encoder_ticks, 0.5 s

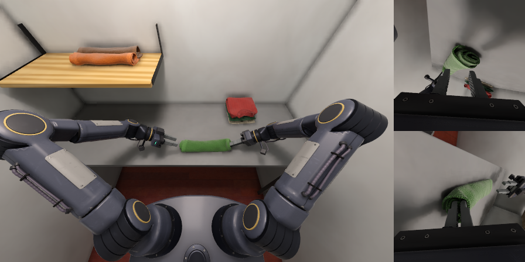R joints 23 40 -3 100 39 64 115, 439 -193 841, 0 83 -56, -24 54 80, 5. L joints 36 37 27 110 28 45 79, 434 119 878, 6 -82 -56, 92 27 -29, 37. Torso joints 461. Base. Head 0 52. Camera 48 0 1468, 61 0 -79, 0 -100 0
2312,2506,2010,3184,2486,2771,3357,5,2463,2469,2361,3300,2365,2556,2952,37,461,0,0,2048,2048,2640

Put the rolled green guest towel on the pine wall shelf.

2311,2506,2010,3185,2486,2770,3359,0,2552,2484,2510,3310,2224,2523,2537,44,461,0,0,2048,2049,2639
